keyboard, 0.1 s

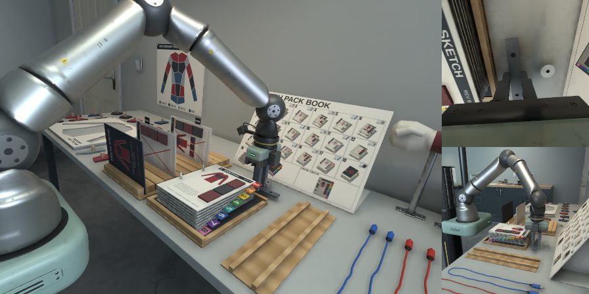R 139 323 631, 0 100 0, 66 0 75, 19. Camera 349, 3 33 95, 100 -8 0

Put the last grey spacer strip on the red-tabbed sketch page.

> a3 r15 w4 i1 q3 j1 x19
